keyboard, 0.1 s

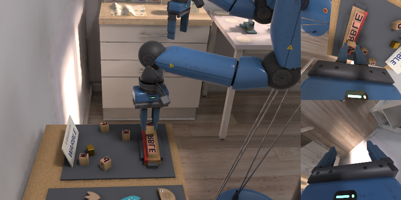R 126 450 1260, 0 100 0, -52 0 -85, 94. L 20 578 809, 0 100 0, -98 0 -21, 23. Base. Camera 651, 2 52 85, 100 -4 0

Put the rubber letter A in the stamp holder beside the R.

L> d2 f1 w3 e2 x23
